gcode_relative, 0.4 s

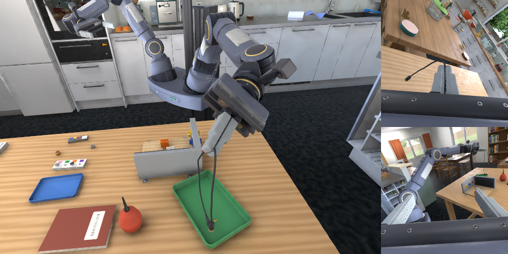R 398 -116 1188, -16 98 -7, 98 15 -16, 110. L 647 704 1131, 94 20 -28, 33 -69 64, 1. Camera 846 856 1343, -58 -58 -57, -69 73 -4

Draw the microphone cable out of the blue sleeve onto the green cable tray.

T2 G91 G1 X-20.1 Y-3.4 Z-42.8 A0.5 B1.4 C1.0 S0.0
